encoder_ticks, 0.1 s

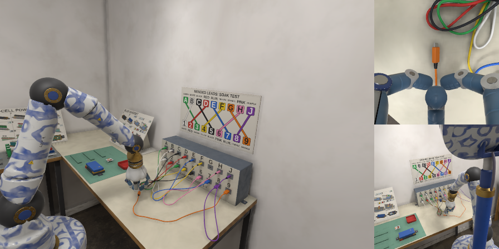R joints -3 12 -8 123 17 38 53, 457 12 42, 16 14 -98, 35 -93 -8, 17, tips 0 -14 133, 12 7 133, 18 -11 95. Torso joints 425. Base. Camera 30 -677 561, 70 67 -24, 70 -71 6
2012,2180,1962,3448,2238,2482,2651,17,0,-14,133,12,7,133,18,-11,95,425,0,0,2048

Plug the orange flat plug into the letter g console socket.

1995,2203,1969,3442,2241,2461,2675,17,0,-14,133,12,8,133,18,-11,95,425,0,0,2048
